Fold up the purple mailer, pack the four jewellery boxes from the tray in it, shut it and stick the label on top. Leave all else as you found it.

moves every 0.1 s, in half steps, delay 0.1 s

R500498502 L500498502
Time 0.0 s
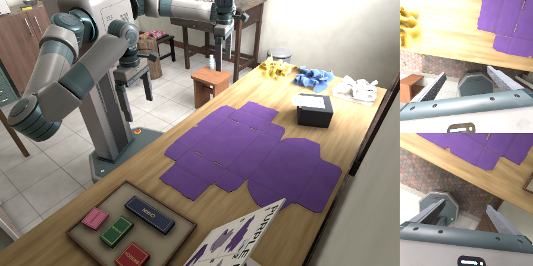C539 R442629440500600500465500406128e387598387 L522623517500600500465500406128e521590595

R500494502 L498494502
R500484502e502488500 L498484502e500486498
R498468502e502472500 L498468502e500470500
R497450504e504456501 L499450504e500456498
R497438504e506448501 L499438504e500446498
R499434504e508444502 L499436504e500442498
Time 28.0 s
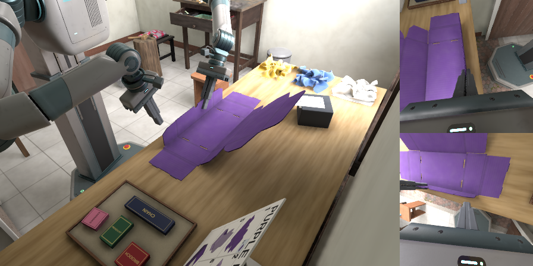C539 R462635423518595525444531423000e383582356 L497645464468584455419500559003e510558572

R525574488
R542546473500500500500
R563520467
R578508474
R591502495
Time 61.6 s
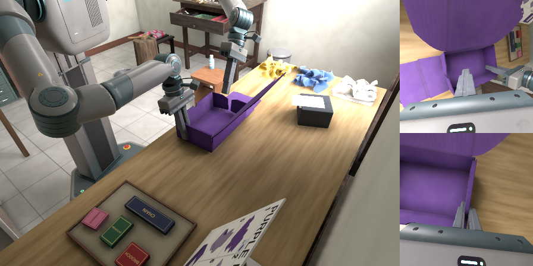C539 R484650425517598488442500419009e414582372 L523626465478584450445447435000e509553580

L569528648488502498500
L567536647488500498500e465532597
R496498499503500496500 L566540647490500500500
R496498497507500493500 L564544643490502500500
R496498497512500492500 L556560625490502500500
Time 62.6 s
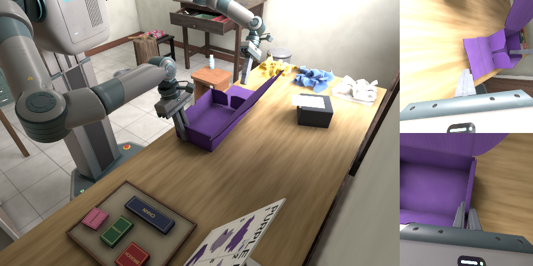C539 R483650425523597496442510419009e407583368 L545648511475575439445437445000e499570603

L467514457
R498498500 L467504459
L477498471
hold
hold
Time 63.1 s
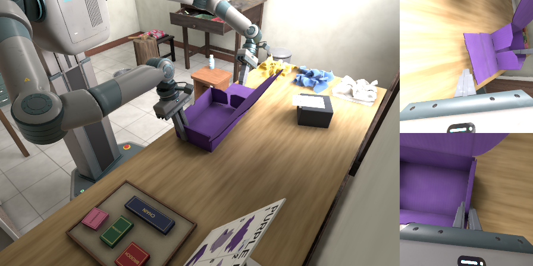C539 R483650425524597497442512419009e407583367 L540651504476575438445437445000e499571602

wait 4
R496498499 L496498497
hold
hold
R496498499500500502500 L493472495
R498498500495500503500 L490446488503500496500
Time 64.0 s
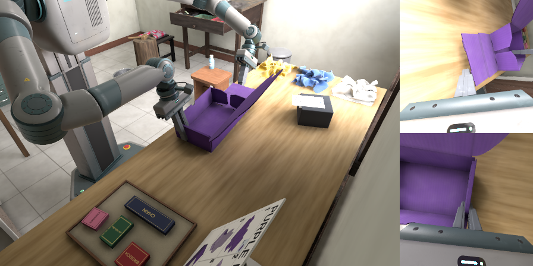C539 R483650425524597497442512419009e407583367 L539651503476575438445437445000e499571602

R498498502493500507500 L484416479505498495500e511448508
R498498502488500508500 L474402466509498494500
R500498502488500510500 L463396450512498492500
R500498502486498510500 L453400438514498492500
L445408426514496490500
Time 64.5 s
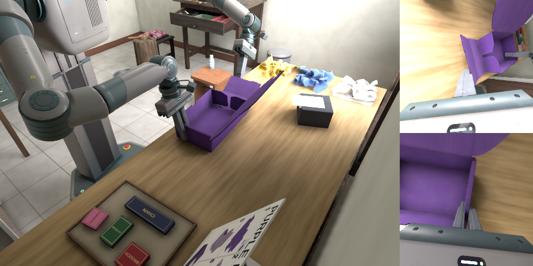C539 R483650425519598491441504419009e412582370 L535635497479579442443442442000e501559603

L440420419514496490500
L435436414514496489500e530444441
L435452414517496487500
L445466428516496489500
L456480443512498490500
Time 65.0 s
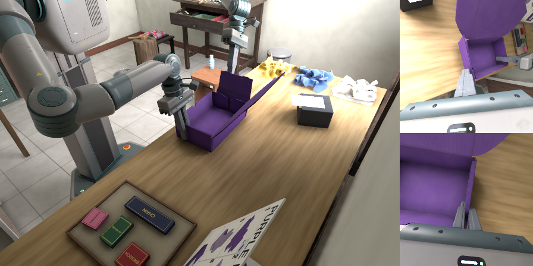C539 R483650425517598488442500419009e413582371 L524622482487586451441453434000e506548593

L467496457507498493500
L476514465503500496535
L483536472
L486554477500500500540
L486560479500500500540
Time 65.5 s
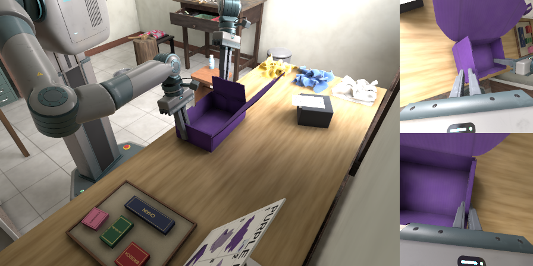C539 R483650425517598488442500418009e414581371 L519624474491589454440459432040e508548586

L482562476502500500540e507526463
R498498500500502500500 L475560469509498494515e511516443
L472562468519494487491e515502423
L474562477528492479500e515496409
R498498500 L483560491535490474494
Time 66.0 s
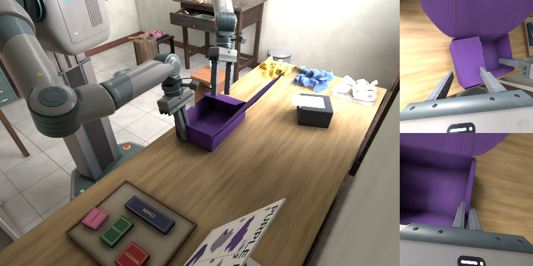C539 R483651425517598488442500418009e414582371 L515636468495591459440465428071e510551575

L494552501538490473500
L502546511536490472489
L508540514531492475500
L506540513526494483488
L509530516
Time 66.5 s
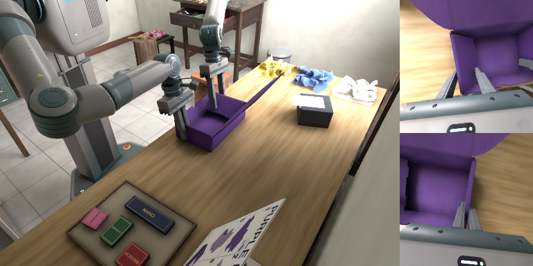C539 R483651425517598487442500419009e414582371 L515646469513597482441493419044e511550559

L508524514509498494489
L510514520
L512508523500500498490
L510502520502500498478
L509502516507498495500
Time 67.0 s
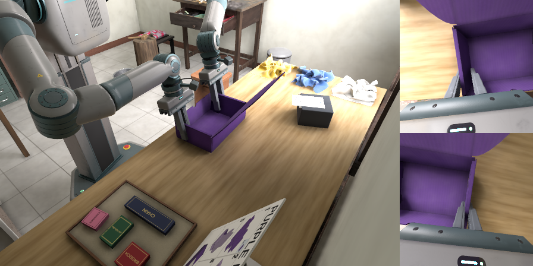C539 R483651425517598488442501419009e414582371 L516650472516598487442499419024e511551559

L504506509509498494490
L501506504507498495493
L501506504505500497494
hold
R500496502500500500517
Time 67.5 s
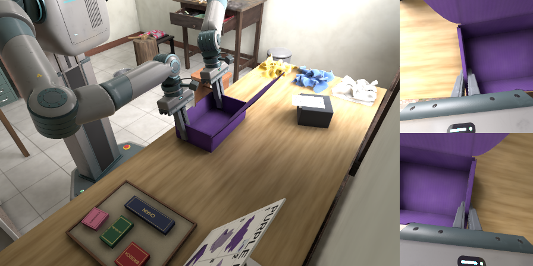C539 R483651425517598488442500419009e414582371 L517649473518598489442501418009e511550559

hold
hold
hold
hold
R498500500
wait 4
R500500502
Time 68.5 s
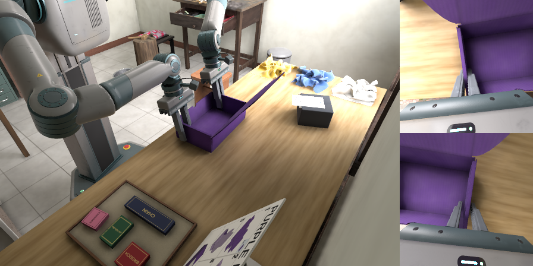C539 R483651425517598488442500419026e414582371 L517649473518598489442501419009e511550558

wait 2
R495470505
R490440508
R490404512
R497388516504500499500
R531396518515498499500
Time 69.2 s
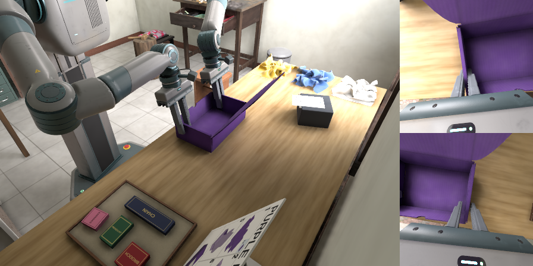C539 R482639427518598488442501419026e416576370 L517649473518598489442501419009e511550558

R567414521523496496497
R605440526532494494500
R628458535538494491497
R632476554539496489500
R629490572539496489497 L500504502
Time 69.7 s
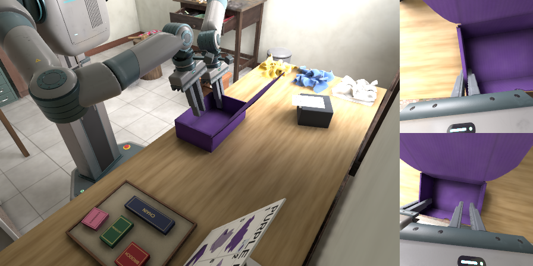C539 R501626433521597509445519419020e422572374 L517649473518598489442501419009e511550558

R620502594534498490500
R615510610532498490497
R608516616530498492500
R599522613528498491497
R580530595524500492500
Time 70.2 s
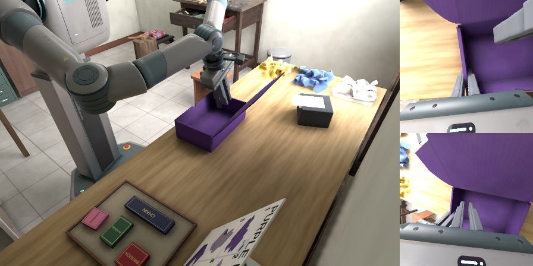C539 R524628453525592531447539425011e435577389 L517649473518598489442501419009e511550558

R560536571518500493497
R534540543
R516540521505500497497
R504536509
R500530502
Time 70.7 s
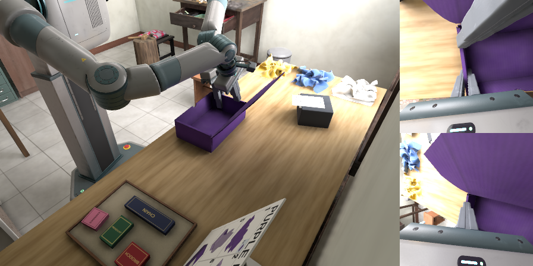C539 R532635462527588538449547428000e438581398 L517649473518598489442501418009e511550558

R498528500
hold
hold
L498502502502500498511
hold
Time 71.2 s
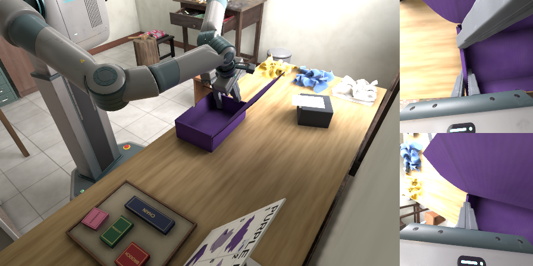C539 R532635462528588539449548428000e438582398 L517650473518598489442502418011e511551558

hold
hold
hold
hold
hold
